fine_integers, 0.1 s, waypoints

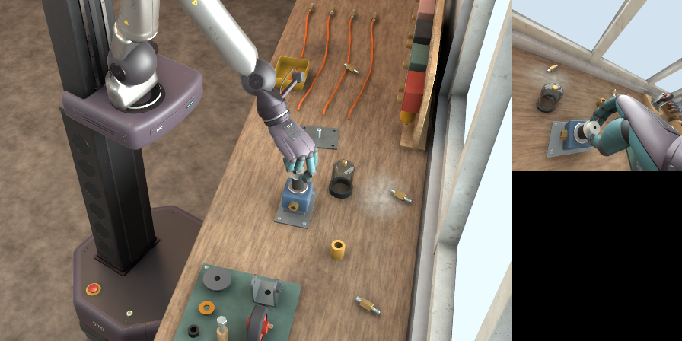R 529 13 126, 0 0 -100, 99 -15 0, 18, tips 15 30 124, 23 63 125, 5 64 126, -10 43 56, -22 42 51. Base. Camera 1037 -911 1179, -39 58 -71, 82 57 1
52925,1254,12610,-23848,-20434,-5,1816,1479,3043,12394,2333,6271,12534,525,6447,12606,-1045,4305,5599,-2193,4179,5111,0,0,0

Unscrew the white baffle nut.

52766,1394,12441,-20450,-23793,94,328,1880,5246,11594,2171,4929,12064,591,4920,11891,-1074,4291,5644,-2099,4210,5177,-33,74,1
